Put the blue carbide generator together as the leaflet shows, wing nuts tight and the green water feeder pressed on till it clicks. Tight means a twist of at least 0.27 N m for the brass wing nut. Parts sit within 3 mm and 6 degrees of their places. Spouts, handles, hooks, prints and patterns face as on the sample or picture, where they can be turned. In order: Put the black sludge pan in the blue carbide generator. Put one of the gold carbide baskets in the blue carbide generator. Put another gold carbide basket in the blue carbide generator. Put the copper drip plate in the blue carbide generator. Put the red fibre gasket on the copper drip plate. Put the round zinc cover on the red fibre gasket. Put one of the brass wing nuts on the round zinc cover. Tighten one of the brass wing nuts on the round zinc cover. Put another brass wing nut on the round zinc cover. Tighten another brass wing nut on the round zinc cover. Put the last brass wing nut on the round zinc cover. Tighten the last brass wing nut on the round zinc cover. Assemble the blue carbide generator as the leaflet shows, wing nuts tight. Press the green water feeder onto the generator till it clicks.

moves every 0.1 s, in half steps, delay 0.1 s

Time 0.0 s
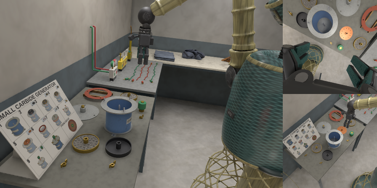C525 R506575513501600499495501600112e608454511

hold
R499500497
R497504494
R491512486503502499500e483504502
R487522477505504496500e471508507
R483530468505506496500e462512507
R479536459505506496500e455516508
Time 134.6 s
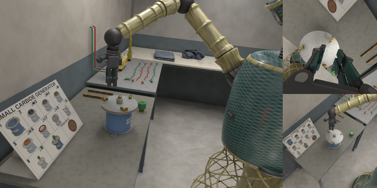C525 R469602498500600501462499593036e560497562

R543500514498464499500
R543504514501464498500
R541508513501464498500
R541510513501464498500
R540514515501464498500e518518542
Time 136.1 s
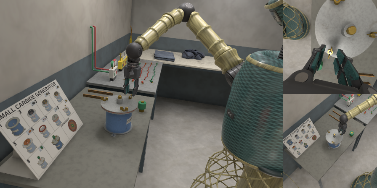C525 R494618507500600500405500532036e569509585

hold
hold
R500510500
R500520500
R500522500
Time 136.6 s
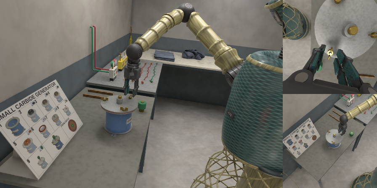C525 R494621507500600500405500532036e568510585

R500516500
R500508500
hold
hold
R500500500500498500464
hold
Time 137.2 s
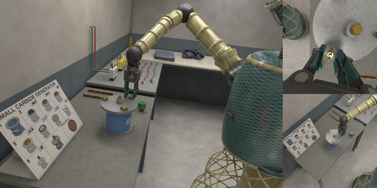C525 R494623507500600500405500532036e567511585

hold
R501498498
hold
hold
R504500497501506498500
R504500497501536498500e498488490
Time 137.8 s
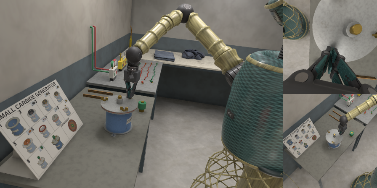C525 R494623508500600500406500533003e567510585

R504500497500566500500
R504500497500568500500e501472478
R504500497501556498500
R503500499501534498500
hold
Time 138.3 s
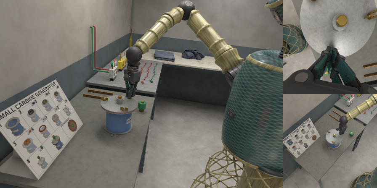C525 R494623508500600500430500571003e568505581

R503500499500508500500
hold
R503500499500506500516
hold
hold
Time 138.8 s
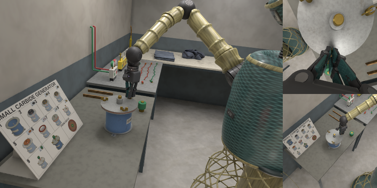C525 R494623508500600500431500572022e568505580

hold
hold
R499498497
hold
hold
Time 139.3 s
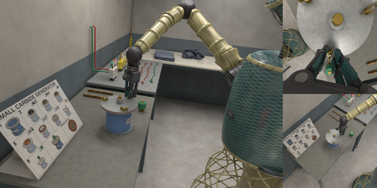C525 R494623507500600500432500573022e568504580

hold
R502486501
R502470501e514496508
R503452499e520492509
R504444502e526486507
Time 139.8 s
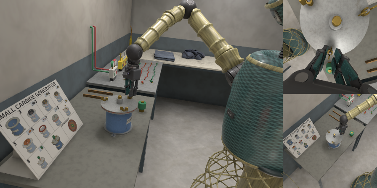C525 R494616508500600500432500573022e571503581

R506450510e527488512
R513468518e526496519
R520494531e527506526
R525518543501500498540e528516536
R532538555500500500540
